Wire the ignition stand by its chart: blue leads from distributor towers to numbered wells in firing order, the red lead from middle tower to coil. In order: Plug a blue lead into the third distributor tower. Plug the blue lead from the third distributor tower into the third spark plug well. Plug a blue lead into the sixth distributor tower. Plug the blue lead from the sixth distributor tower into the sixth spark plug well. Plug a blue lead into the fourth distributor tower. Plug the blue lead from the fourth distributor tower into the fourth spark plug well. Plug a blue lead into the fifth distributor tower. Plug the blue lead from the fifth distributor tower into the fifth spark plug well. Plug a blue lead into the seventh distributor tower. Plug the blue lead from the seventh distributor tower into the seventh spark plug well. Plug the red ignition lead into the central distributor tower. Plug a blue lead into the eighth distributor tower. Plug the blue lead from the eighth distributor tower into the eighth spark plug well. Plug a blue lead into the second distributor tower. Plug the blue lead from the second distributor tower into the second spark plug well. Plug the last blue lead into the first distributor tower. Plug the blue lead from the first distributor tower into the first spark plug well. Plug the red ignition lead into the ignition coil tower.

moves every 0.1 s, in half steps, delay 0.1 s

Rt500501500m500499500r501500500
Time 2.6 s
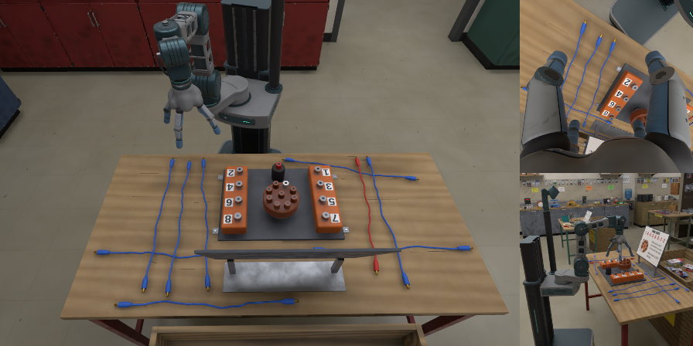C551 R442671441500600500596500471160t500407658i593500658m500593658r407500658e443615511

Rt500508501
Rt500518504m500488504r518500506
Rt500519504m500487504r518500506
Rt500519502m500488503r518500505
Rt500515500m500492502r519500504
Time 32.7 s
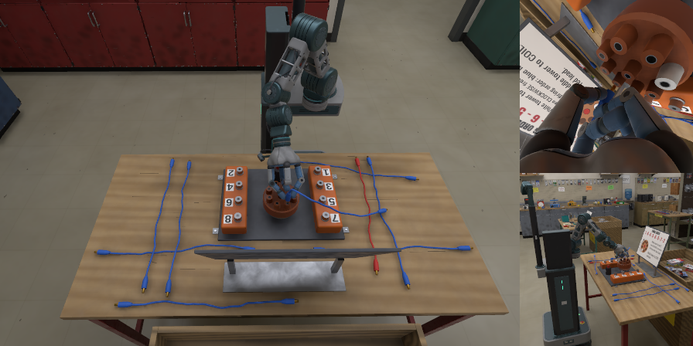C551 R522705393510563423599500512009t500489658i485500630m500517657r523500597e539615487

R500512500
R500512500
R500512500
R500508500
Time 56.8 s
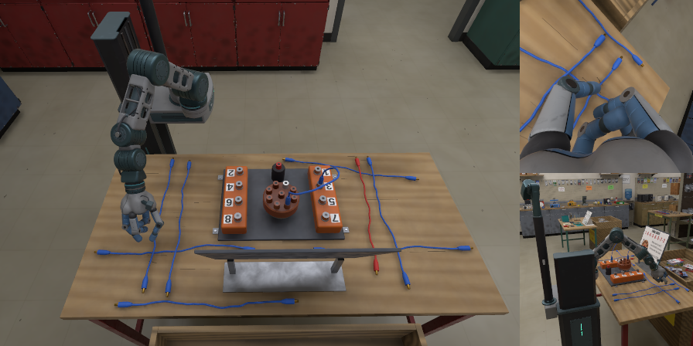C551 R404725361506580440400507500023t500474657i485500630m500516657r523500597e415627456

R505542401491500497500
R505536412
R501530431496500499500
R501516459
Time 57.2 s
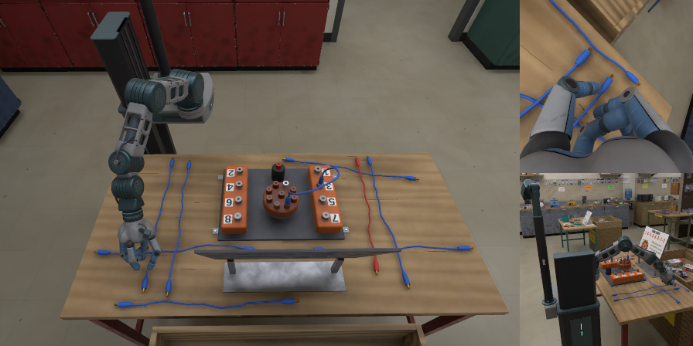C551 R404734341507577437400509499023t500474657i485500630m500516657r523500597e412642442

hold
hold
hold
hold
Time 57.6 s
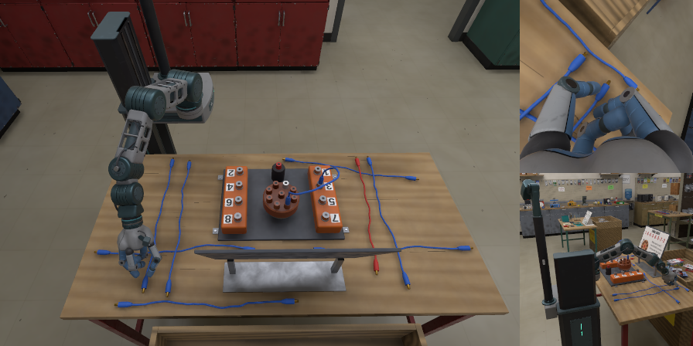C551 R404735338507577436400509499023t500474657i485500630m500516657r523500597e411647439

hold
hold
R499498499
hold
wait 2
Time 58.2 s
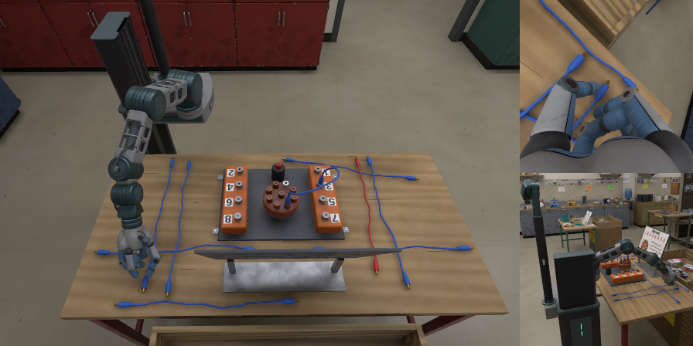C551 R404735338507577436400509499023t500474657i485500630m500516657r523500597e411647439

R497520492500498500500
R494540483499496501500
R494546480
R497534483499498499500
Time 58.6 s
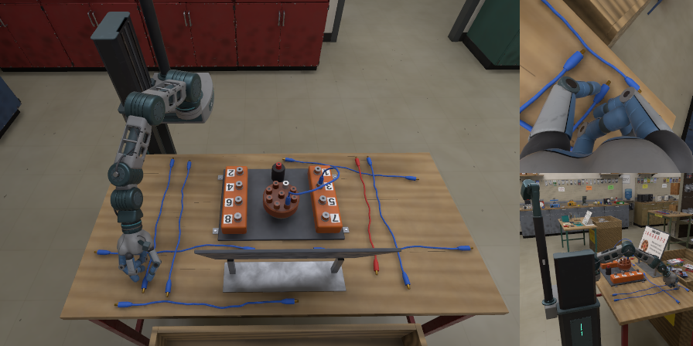C551 R403740335508576436400508498023t500474657i485500630m500516657r523500597e410651438

R498522490
R499516496
hold
Rm500502502
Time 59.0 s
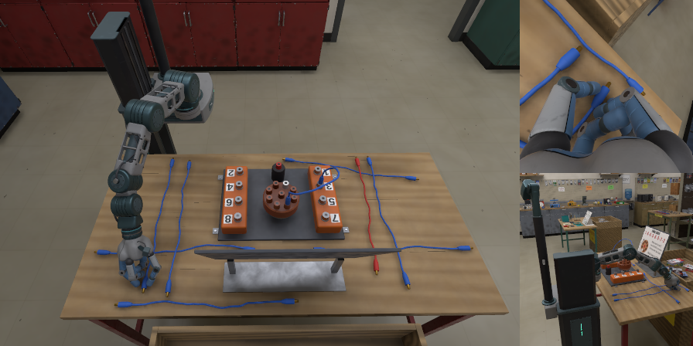C551 R403744333508576435400509497022t500474657i485500630m500515656r523500597e408657436

Rm500503503
hold
Rm500505503
R504510501m500507503
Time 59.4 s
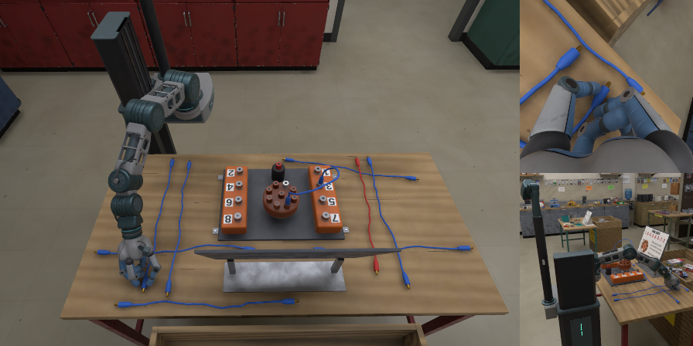C551 R403744333508576435400508497021t500474657i485500630m500514657r523500597e408657436

Rt500502500m500506503
Rt500513500m500502501
Rt500515498m500485492
Rt500515498m500484491
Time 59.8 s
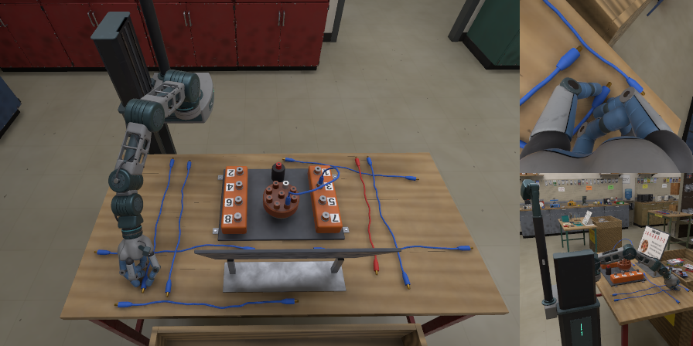C551 R403744333508576435400508497017t500479658i485500630m500515657r523500597e408657436

Rt500517495
Rt500518494
R493508501
Rm500485492
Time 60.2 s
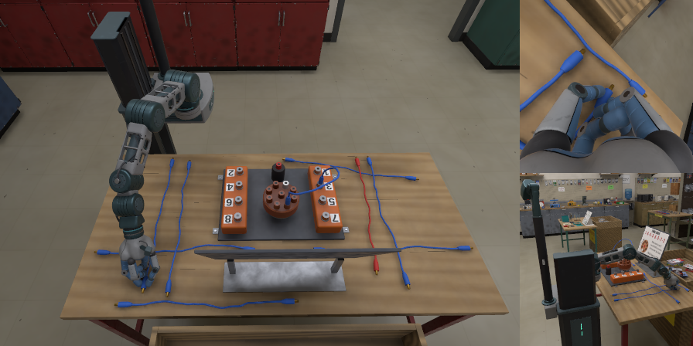C551 R404744333509576435400509496009t500484659i485500630m500513656r523500597e409657436

Rm500484491
R489510500501502501500
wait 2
R489496500
R496482501
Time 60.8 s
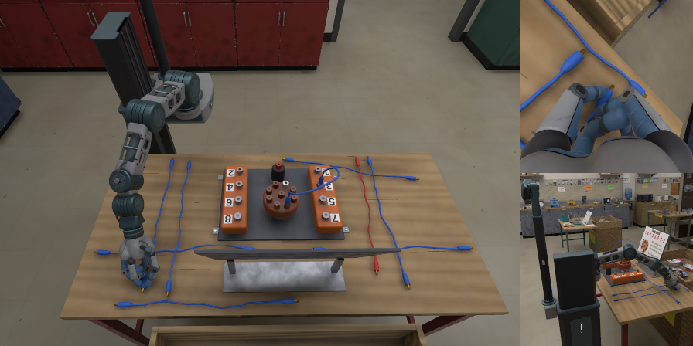C551 R404744333510576435400509496009t500485659i485500630m500513656r523500597e408657436

R524464507500500503500
R561452515500496506500
R582446522502490513500
R585442527503486520500
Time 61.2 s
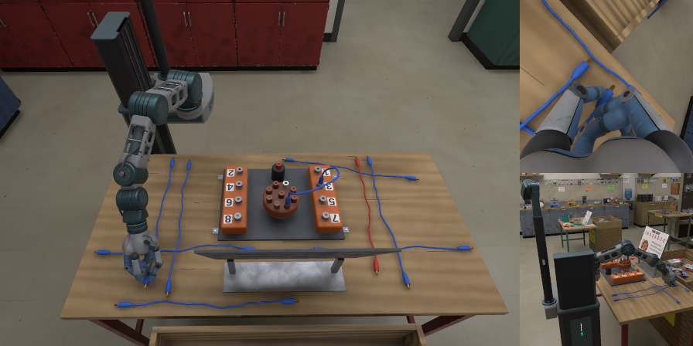C551 R408737335508576435400507496009t500486659i485500630m500514657r523500597e413651438

R587440532502482527500
R587442535503476534500
R582446536503472540500
R580448536503468545500
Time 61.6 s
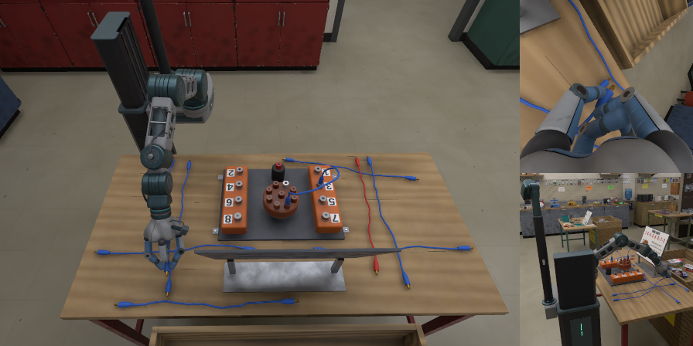C551 R429724342502578438403486480009t500486659i485500630m500514657r523500597e428639444

R577450536505466549500
R575452535506464551500
R572454532506464554500
R571456528508462555500
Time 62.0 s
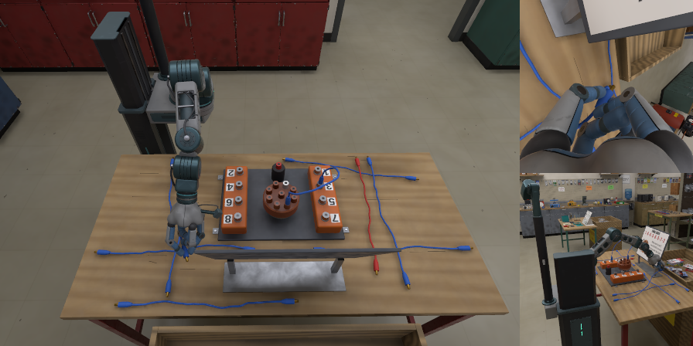C551 R444714349490579439422456456009t500486659i485500630m500514657r523500597e444632452

R572460526508462555500
R568460525508462555500
R568462525508462558500
R570464523508460558500
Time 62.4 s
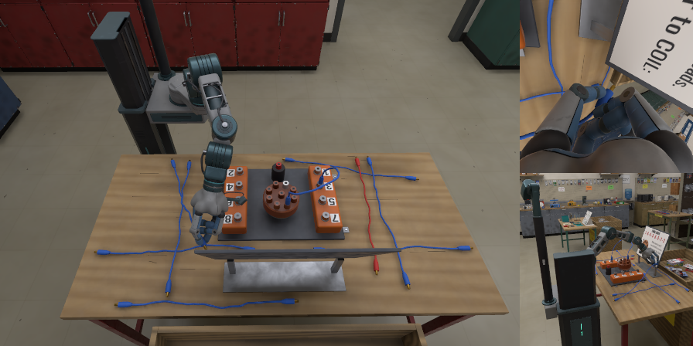C551 R458705354477576439459436436009t500486659i485500630m500514657r523500597e457631457

R572468526508460555500
R570468529506460554500
R570470535505458552500
R568474539506456551500
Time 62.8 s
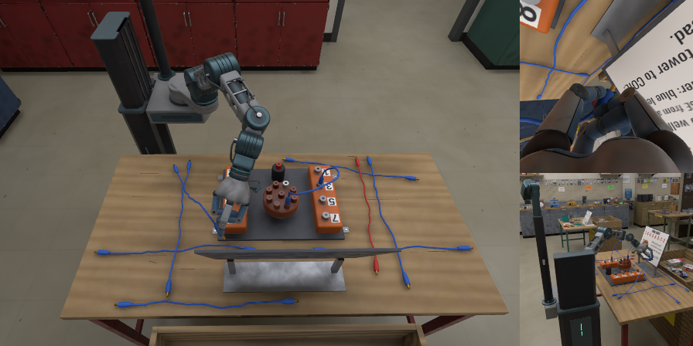C551 R473698359467568435506432427009t500486659i485500630m500514657r523500597e470633462

R567478549506456548500
R563482556507454544500
R560484564507452541500
R553490572507452538500
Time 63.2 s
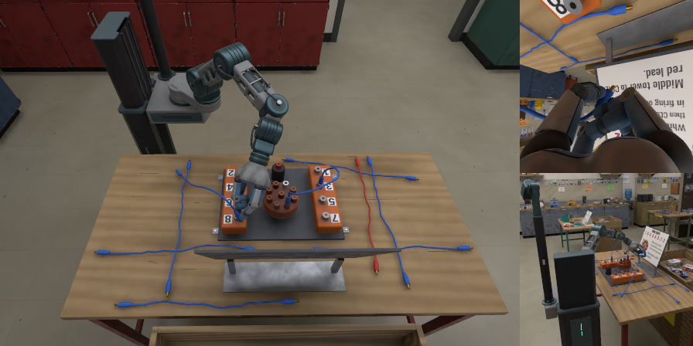C551 R487693369469561427552446433009t500486659i485500630m500514657r523500597e478630471

R550494577509452537500
R547498580510452535500
R543502582510452532500
R539506583512452531500
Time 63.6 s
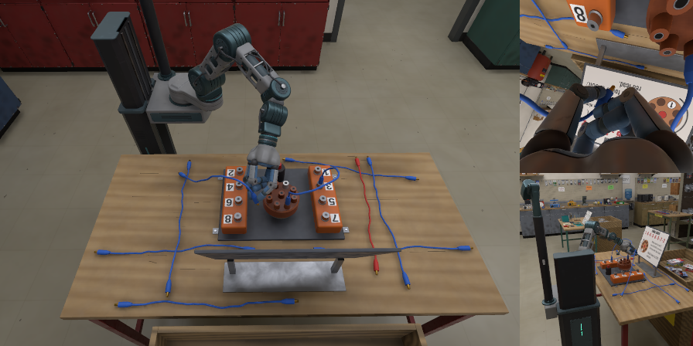C551 R498692385481559422584468455009t500486659i485500630m500514657r523500597e478622484

R538510584512452531500
R536514583510452530500e475474540
R542524577509450531500
R539532560509452531500
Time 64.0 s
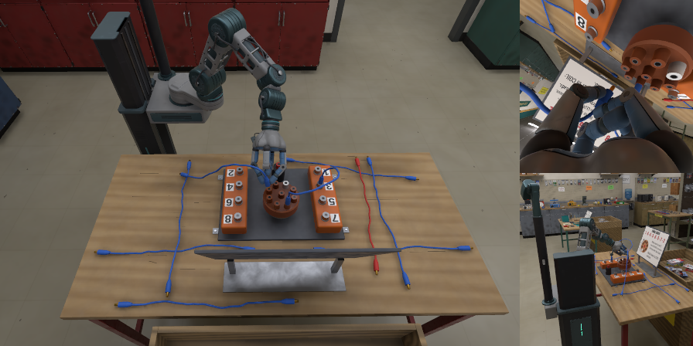C551 R507695403496562422599491487009t500486659i485500630m500514657r523500597e474615494

R535536512507466521500
R527536464504482510500
R512530439
R505518441
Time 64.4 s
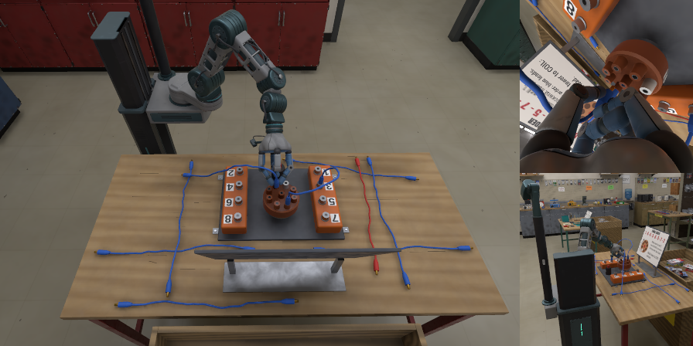C551 R513701405503565424600504508009t500486659i485500630m500514657r523500597e474616493

R504508453
R501506462
R501506479
hold
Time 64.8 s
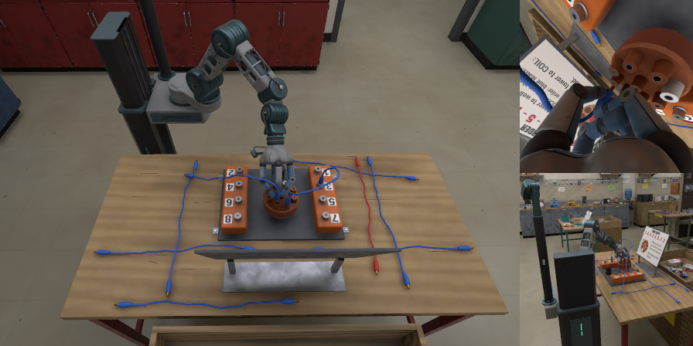C551 R514705394503565424600504508009t500486659i485500630m500514657r523500597e476620486

hold
hold
hold
R499500496501496504500
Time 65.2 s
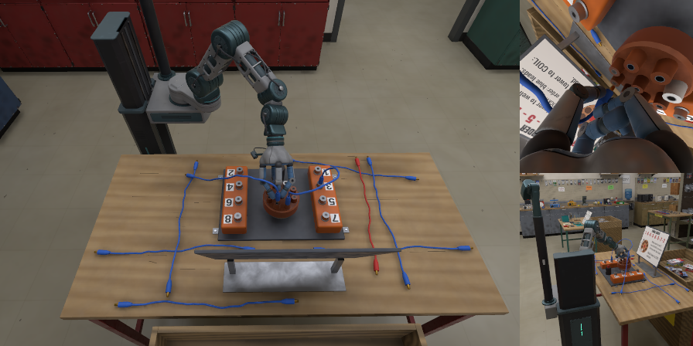C551 R514705393504565424600504508009t500486659i485500630m500514657r523500597e476620485

R499500493503492508500
R500504494501494507500
R501506499
R501510501
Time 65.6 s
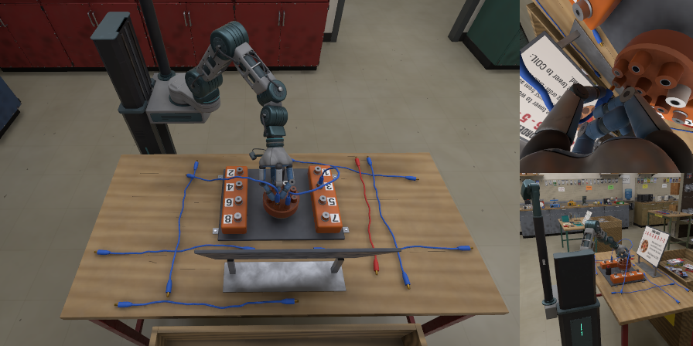C551 R514706392504566425599508512009t500486659i485500630m500514657r523500597e476620484

R499510501
R500512500
R500512500
R500510500
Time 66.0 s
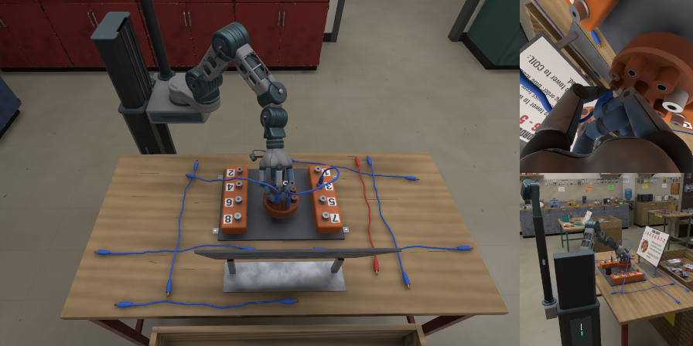C551 R514707392504566425599508512009t500486659i485500630m500514657r523500597e477621483

hold
hold
hold
hold
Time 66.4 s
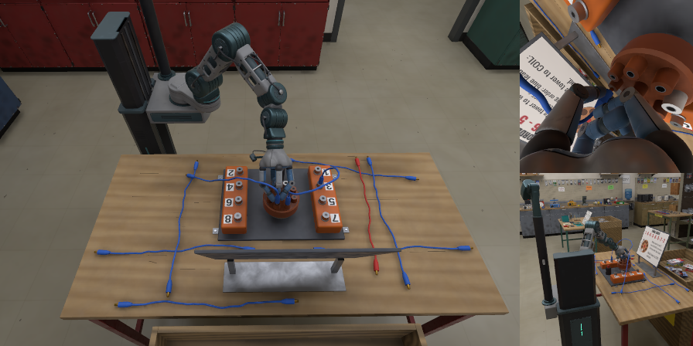C551 R514708393504566425599508512009t500486659i485500630m500514657r523500597e477621483

hold
R499510499
R499516499
R500520497
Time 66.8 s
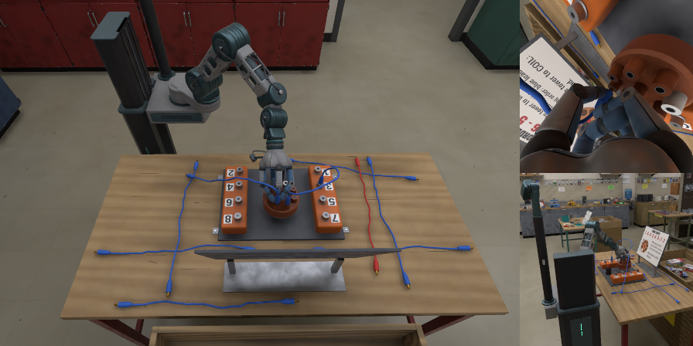C551 R514709392504566425599508512009t500486659i485500630m500514657r523500597e477621483

R500524500
R500528500
R500530500
hold
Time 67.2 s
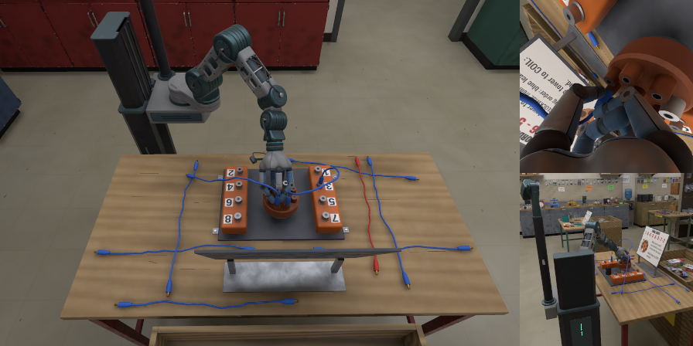C551 R514710392504565424599508512008t500486659i485500630m500513656r523500597e478622483

R499518499
R499516499
hold
hold
R499506499504500501500
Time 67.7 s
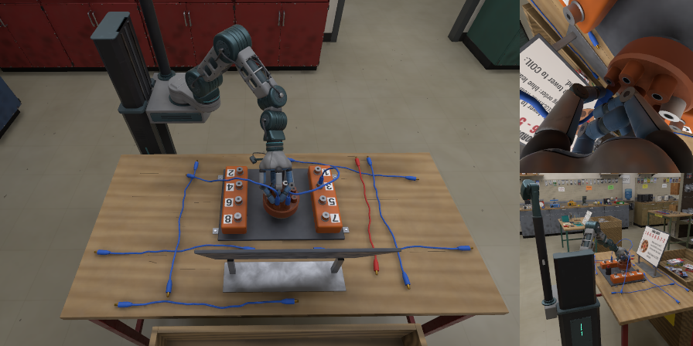C551 R514710392504565424599508512009t500486659i485500630m500513656r523500597e478623483

R499496499
R499494499
hold
hold
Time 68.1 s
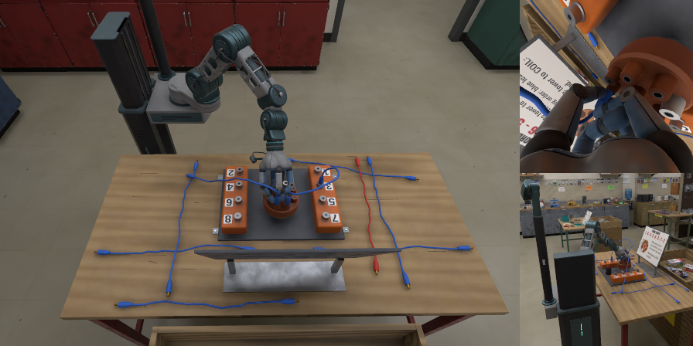C551 R514710392504567425599508512009t500486659i485500630m500514657r523500597e477622483

Rt500490498m500507499
hold
Rt500490498
Rt500486499m500506500
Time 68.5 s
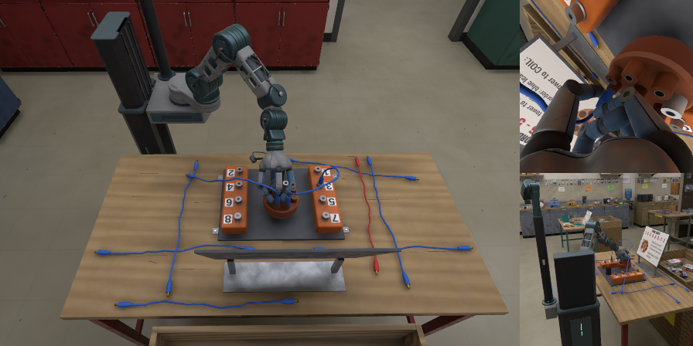C551 R514709392504566425599508512021t500478657i485500630m500519656r523500597e477622483

Rt500494500m500500501
Rt500498501m500498502
Rt500503501
Rm500497501
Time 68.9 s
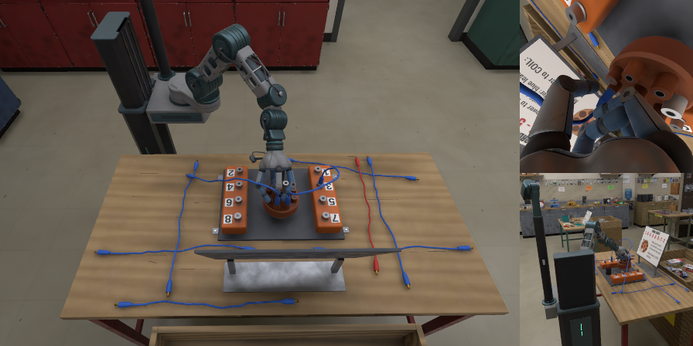C551 R514709392504566425599508512030t500471658i485500630m500520657r523500597e477622483

hold
Rt500501500m500499500
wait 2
R500498508
R500496517
R499492530
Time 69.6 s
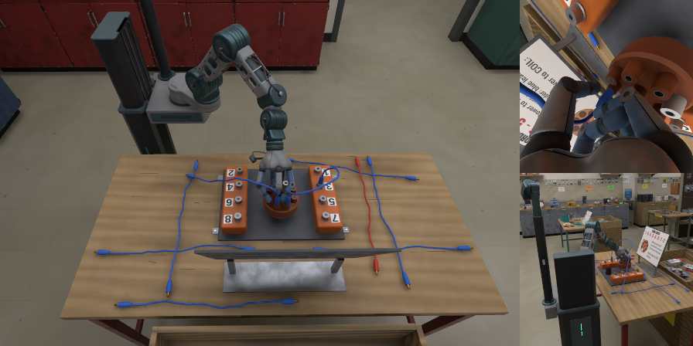C551 R514710392504567425599508512025t500474658i485500630m500518658r523500597e477622483

R498490540
R496484552
R492482562501500501500
R472496568506498506500
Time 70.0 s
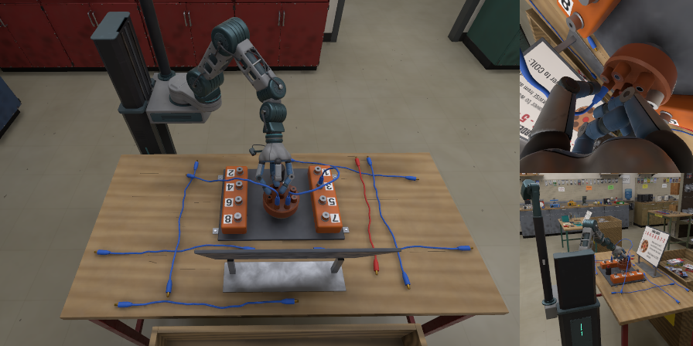C551 R514707401504566425599508512025t500474658i485500630m500518658r523500597e476618489

R447510568513496513500
R426516559523490522500
R414516548533486529500
R408516536540482534500
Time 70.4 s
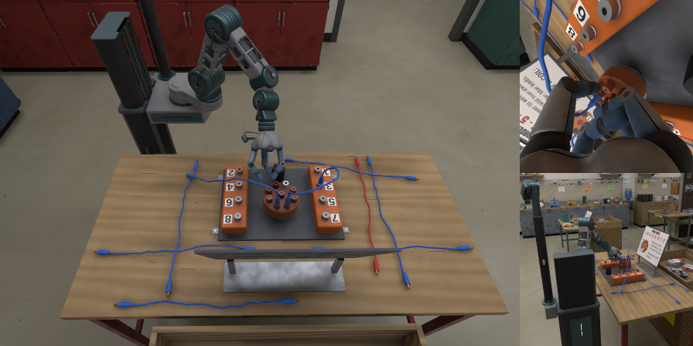C551 R505708415501573431597515518025t500474658i485500630m500518658r523500597e469612497

R407516529546478534500
R405518525547476532500
R405522522547476529500
R407528524546476528500
